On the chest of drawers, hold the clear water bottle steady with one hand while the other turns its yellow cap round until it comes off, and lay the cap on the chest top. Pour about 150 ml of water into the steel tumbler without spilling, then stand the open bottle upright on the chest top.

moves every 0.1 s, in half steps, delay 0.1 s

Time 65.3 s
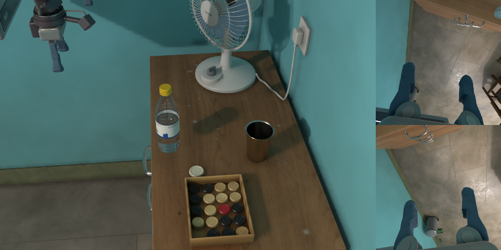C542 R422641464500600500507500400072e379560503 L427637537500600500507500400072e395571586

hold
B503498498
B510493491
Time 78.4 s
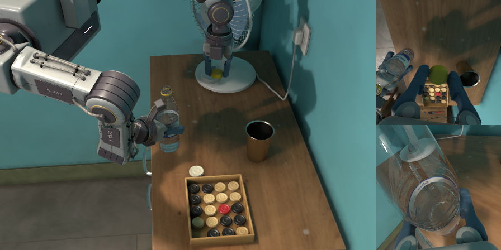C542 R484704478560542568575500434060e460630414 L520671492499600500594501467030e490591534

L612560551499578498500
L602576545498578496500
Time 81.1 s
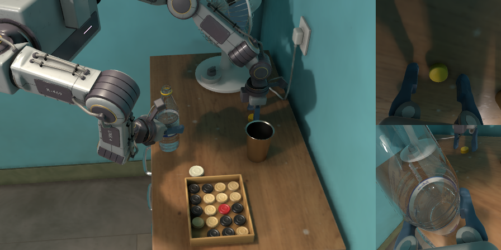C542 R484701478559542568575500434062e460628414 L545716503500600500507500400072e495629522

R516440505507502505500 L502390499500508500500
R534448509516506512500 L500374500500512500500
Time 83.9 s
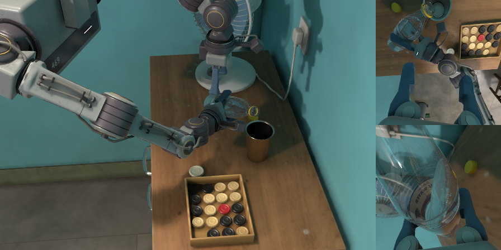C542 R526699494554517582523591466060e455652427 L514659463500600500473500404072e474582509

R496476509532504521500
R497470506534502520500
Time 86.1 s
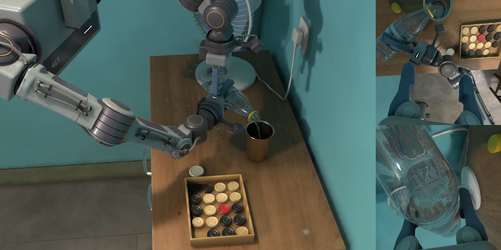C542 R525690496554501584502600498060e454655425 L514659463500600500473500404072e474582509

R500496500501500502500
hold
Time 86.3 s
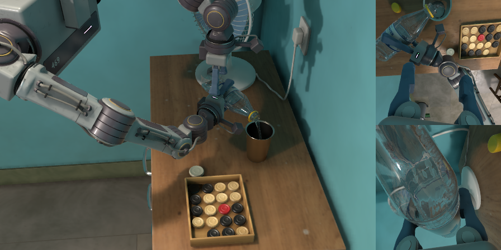C542 R525690496554501584501600498060e454654425 L514659463500600500473500404072e474582509

hold
hold
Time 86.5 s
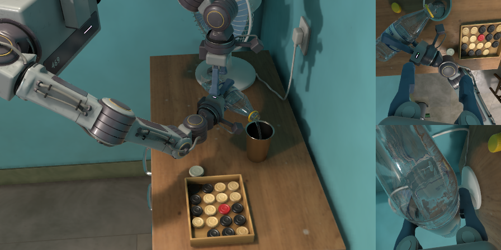C542 R525690496554501584501600498060e454654425 L514659463500600500473500404072e474582509

R500498500503500501500
hold
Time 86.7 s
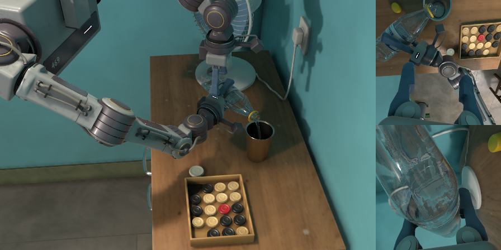C542 R525690496554501584501600499060e454654425 L514659463500600500473500404072e474582509

R500498500
hold
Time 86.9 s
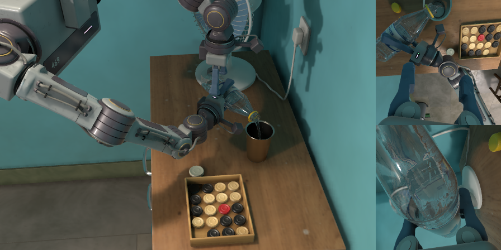C542 R525689496554500584500600499060e454654425 L514659463500600500473500404072e474582509

R501496502
hold
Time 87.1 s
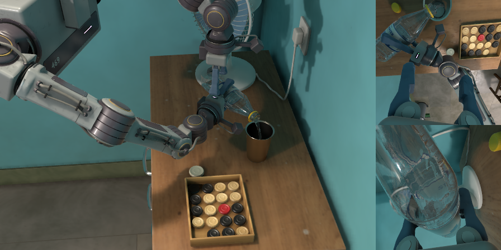C542 R525689496554500584500600499060e454654425 L514659463500600500473500404072e474582509

R502496499501500502500
hold
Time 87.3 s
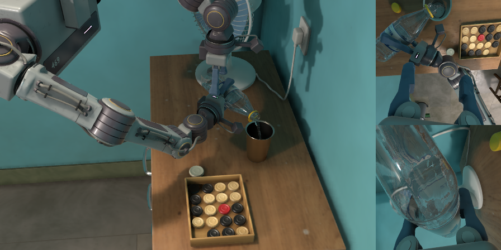C542 R525689496554500584500600500060e454654425 L514659463500600500473500404072e474582509

R500498500503500501500
R500498500
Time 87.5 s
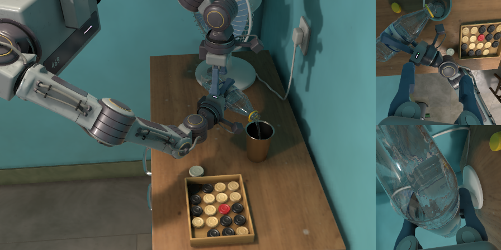C542 R525689496554500584500600500060e454654425 L514659463500600500473500404072e474582509

hold
hold
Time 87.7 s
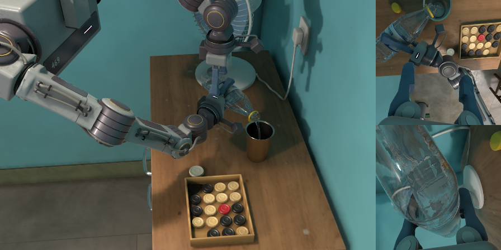C542 R525689496554500584500600501060e454654425 L514659463500600500473500404072e474582509

hold
R500498500
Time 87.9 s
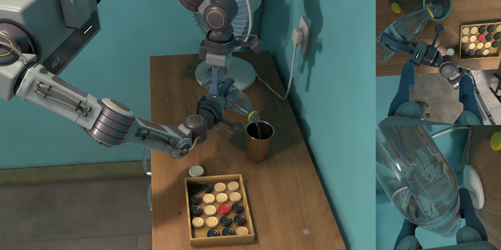C542 R525689496554499584500600501060e454654425 L514659463500600500473500404072e474582509

hold
hold
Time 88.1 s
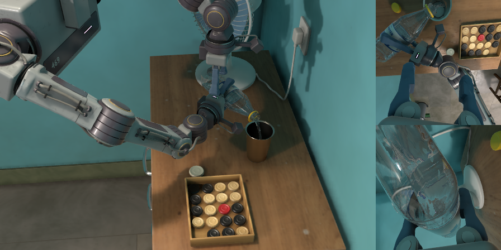C542 R525689496554499584500600501060e454654425 L514659463500600500473500404072e474582509

hold
hold
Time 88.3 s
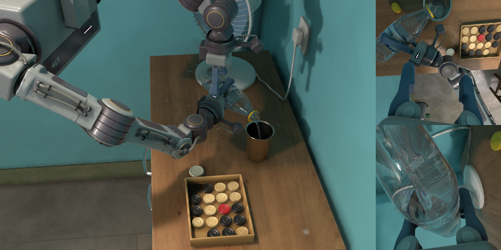C542 R525689496554499584500600501060e454654425 L514659463500600500473500404072e474582509

hold
hold
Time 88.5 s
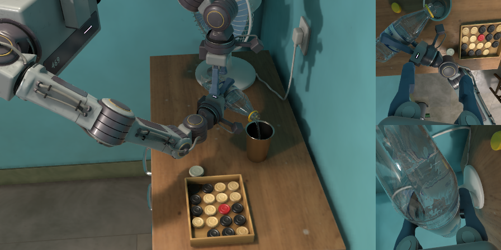C542 R525689496554499584500600501060e454654425 L514659463500600500473500404072e474582509

hold
hold
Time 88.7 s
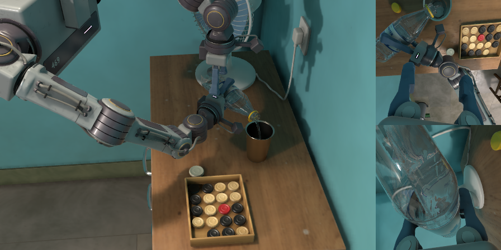C542 R525689496554499584500600501060e454654425 L514659463500600500473500404072e474582509

hold
R502498499501500502500
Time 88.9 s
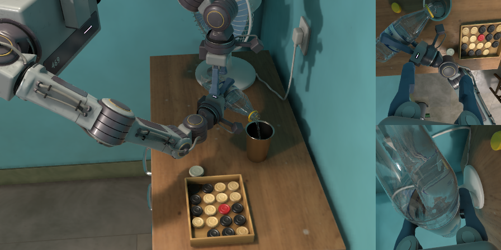C542 R525689496554499584500600501060e454654425 L514659463500600500473500404072e474582509

R502496499504500503500
hold
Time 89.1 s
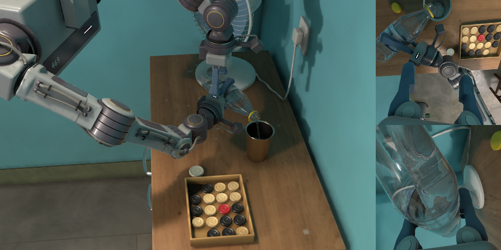C542 R525688496554499584499600502060e454654425 L514659463500600500473500404072e474582509

R500496500
R500496500501500502500
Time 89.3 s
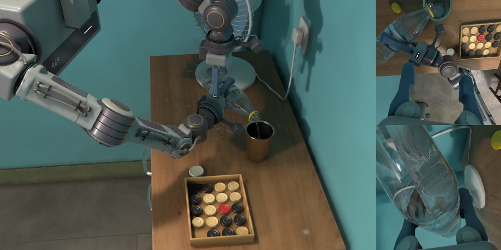C542 R525688496554499584499600502060e454654425 L514659463500600500473500404072e474582509

R500498500501500502500
R500498500
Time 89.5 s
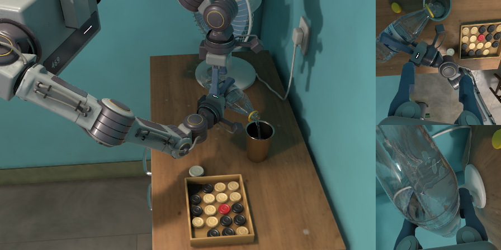C542 R525688496554499584498600502060e454654425 L514659463500600500473500404072e474582509

hold
R500498500503500501500
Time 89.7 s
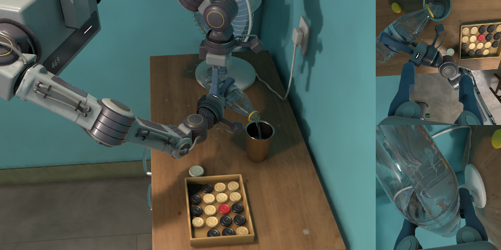C542 R525688496554499584498600503060e454654424 L514659463500600500473500404072e474582509

hold
hold
